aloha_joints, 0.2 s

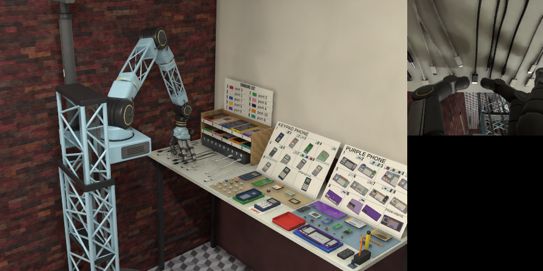R joints -37 52 -12 109 23 32 95, 561 271 30, -16 -4 -99, 4 -100 3, 21, tips 0 -23 158, 30 125 157, 0 21 160, -30 125 157. Torso joints 652. Camera -784 -1840 1063, 55 76 -34, 81 -58 1
[-0.641, 0.907, -0.206, 1.899, 0.408, 0.550, 1.663, 0.14, 0.000, -0.023, 0.158, 0.030, 0.125, 0.157, 0.000, 0.021, 0.160, -0.030, 0.125, 0.157, 0.652]

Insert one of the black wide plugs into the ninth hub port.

[-0.679, 0.936, -0.233, 1.885, 0.397, 0.560, 1.698, 0.14, 0.000, -0.023, 0.158, 0.030, 0.124, 0.157, 0.000, 0.021, 0.160, -0.030, 0.125, 0.157, 0.652]
